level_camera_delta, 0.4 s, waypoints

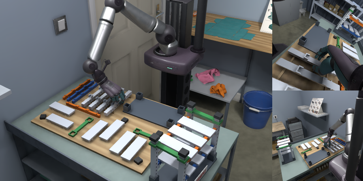R -118 921 1305, 11 98 18, 85 0 -53, 27, tips 15 26 124, 23 68 125, 6 68 125, -10 40 66, -22 39 60. Base. Camera 969, -1 55 83, 100 2 0

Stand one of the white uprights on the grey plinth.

R500510500500500500501t500500500i500500500m500500500r500500500l501500501 B500500500
